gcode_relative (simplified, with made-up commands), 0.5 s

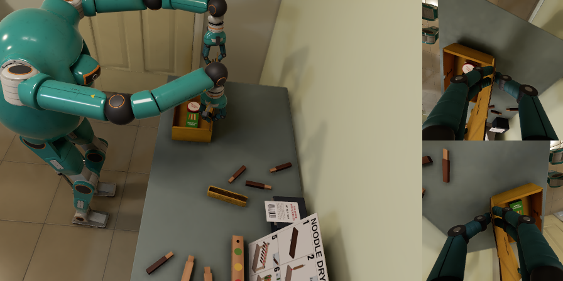R 626 -148 1040, 3 15 -99, -96 27 1, 0, tips 0 -7 145, 12 6 146, -12 8 146. L 615 159 1037, 4 -16 -99, 95 32 -1, 0, tips 0 8 145, 12 -5 146, -12 -8 146. Base. Camera 580 -1001 1956, 4 63 -77, 99 5 10

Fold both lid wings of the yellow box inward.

T1 G91 G1 X-18.7 Y10.2 Z0.1 A0.2 B-0.9 C-27.1 S0.0
T2 G91 G1 X-16.8 Y-11.5 Z0.5 A0.1 B-0.9 C27.2 S0.0
T2 M100 (middle) 0.0 1.4 -0.9
